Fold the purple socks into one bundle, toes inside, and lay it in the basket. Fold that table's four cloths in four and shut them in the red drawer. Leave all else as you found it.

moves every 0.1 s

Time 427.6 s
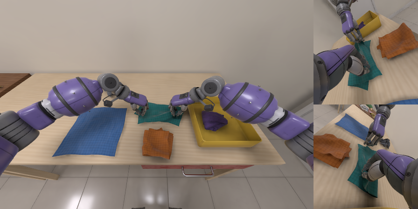C548 R525609331499600500405499532000t516542623i521556625m504556625r488551621e598563272 L479610334500600500401500489000t514458624i522447626m504448625r487447621e404561281 E500548

L503502496500490500500t500508500i499493500m500493500r500493500
L502502497500489500500t500503500i499499499m500498499r500498500
L502502498500489500500t501507501i499494500m500493500r500493500
L502503498500490500500t501502500i500498500m500498500r500498500
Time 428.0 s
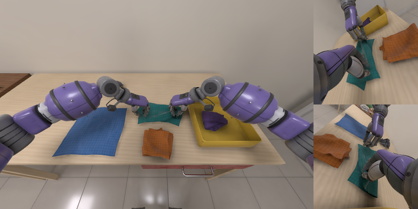C548 R525609331499600500405499532000t516542623i521556625m504556625r488551621e598563272 L480610332500600500404500472011t514466624i521440625m504440625r487440621e402561279 E500548

L502503498500490500500t501507500i500493500m500493500r500493500
L501503499500489500500t500501500i500499500m500499500r500499500
L501504501500489500500t500505500i500495500m500495500r500495500e498500498
L501506502500490500500t500502500i500498500m500498500r500498500
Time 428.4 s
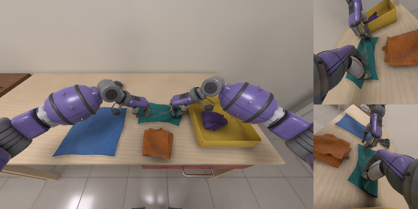C548 R525609331499600500405499532000t516542623i521556625m504556625r488551621e598563272 L481612332500600500410500457020t515471625i521436626m504436625r487435621e401562277 E500548

L501507502500490500500t500505500i500496500m500495500r500495500
L501509500500490500500t500502500i500499500m500498500r500498500
L501510500501493500500t500503500i500498500m500498500r500498500
L501510500501496500500i500498500m500499500
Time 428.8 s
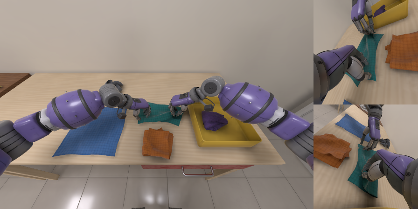C548 R525609331499600500405499532000t516542623i521556625m504556625r488551621e598563272 L481615332500600500416500446027t515474624i521432626m504432625r487431621e401564276 E500548

L500509500500498500500t500501500
L500508500
hold
hold
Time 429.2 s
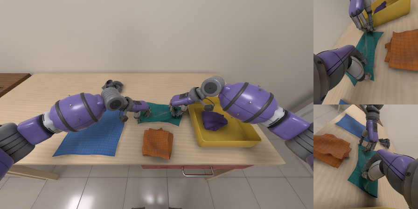C548 R525609331499600500405499532000t516542623i521556625m504556625r488551621e598563272 L482619332500600500417500444030t515476624i521431626m504431625r487431621e402566276 E500548

hold
L500501500
L499503500
L500504500
L500504500
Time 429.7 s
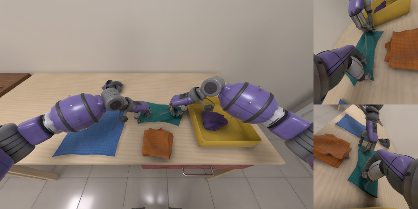C548 R525609331499600500405499532000t516542623i521556625m504556625r488551621e598563272 L482619333500600500417500444030t515476624i521431626m504431625r487431621e402566276 E500548

L500505500
L499505500
hold
Lm500499501
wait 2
Lt500496499i500501500m500501500r500505500
Lt501491498i500504499m500502499r500506500
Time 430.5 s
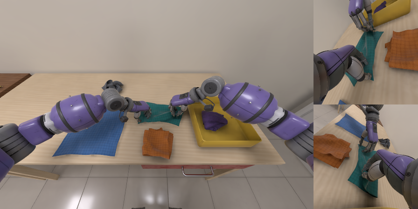C548 R525609331499600500405499532000t516542623i521556625m504556625r488551621e598563272 L482619333501600501417501444029t515475624i521432625m504432625r487432621e402566276 E500548

Lt501486497i500507498m500503499
Lt501488497i499507498m500503499
Lt501490497i499507498m500503499r500501500
L499504499t501493498i500506499m500503500r500502500
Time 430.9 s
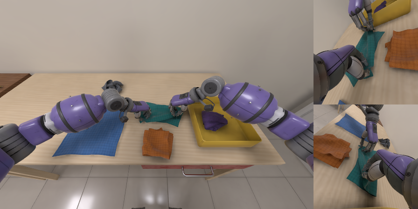C548 R525609331499600500405499532000t516542623i521556625m504556625r488551621e598563272 L482620333501600501417501444011t516462621i521437624m504435624r487436621e402566275 E500548

L499504499
L499505499t500498500r500502500
Lt499502501i500502500r500502500
Lt499505502i500500501m500500501r500502500
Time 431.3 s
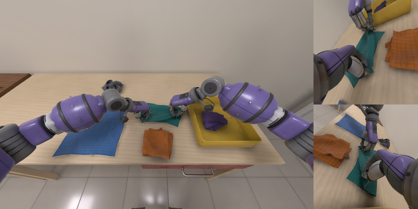C548 R525609331499600500405499532000t516542623i521556625m504557625r488551621e598563272 L482620333501600501417501444004t517458620i521440623m504438623r487439621e402566276 E500548

Lt499502501i500501501m500501501r500502500
Lr500502500
L498506498t500494499i500505499m500503500
Lr500502500
Lt501494498i499506498m500503499
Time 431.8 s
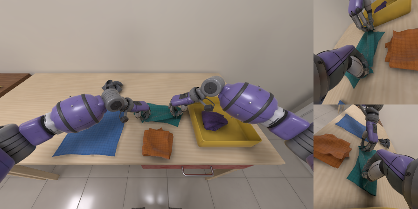C548 R525609331499600500405499532000t516543623i521555625m504557625r488551621e598563272 L482620333501600501417501444000t516457621i521442624m504441624r487442621e402566275 E500548

Lt501495499m500502500r500502500
L498505498t501495498i500506499m500502500r500502500
Li500506499
Lt501494498i500507499m500502500r500502500
Li499507498m500502500
Lt501494498
Lt501494498i500508498m500502500r500502500
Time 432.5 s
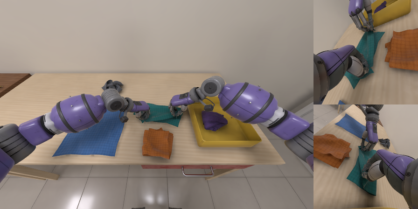C548 R525609331499600500405499532000t516543623i521555625m504557625r488551621e598563272 L482620333501600501417501444000t515454621i520443625m504445624r487446621e402566276 E500548

L498506499
Lt501494498i500508497
Lt501494498i499508497m500502499r500501500
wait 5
L498503499
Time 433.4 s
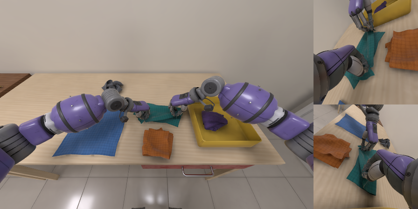C548 R525609331499600500405499532000t516543623i521555625m504557625r488551621e598563272 L482620333501600501417501444000t515452620i521444624m504446624r487448621e402566276 E500548

L497500500
L497495501r500501500
L497490503
L497487504i500508497
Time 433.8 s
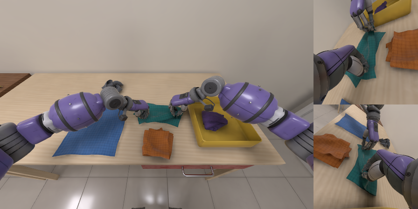C548 R525609331499600500405499532000t516542623i521555625m504556625r488551621e598563272 L481617334500600500417500444000t514452620i521445625m504446624r487448621e401565276 E500548

L497487503
L498490502t501506504i500502501m500502502r500505500
Lr500501500
L500499501t501504503i499504500m500503501
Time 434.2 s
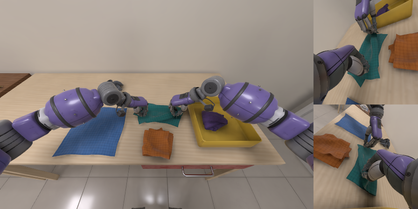C548 R525609331499600500405499532000t516542623i521555625m504556625r488551621e598563272 L480613335500600500417500444000t515456623i521445626m504447625r487451622e401563276 E500548

Lt501499500i499504499
R500500500 L500500500500499500500t501495498i500504498m500501499r500499500
L500499499500496500500t501498499i500502499m500499499r500498500
L500499499500492500500t500503500i500499500m500497500r500495500
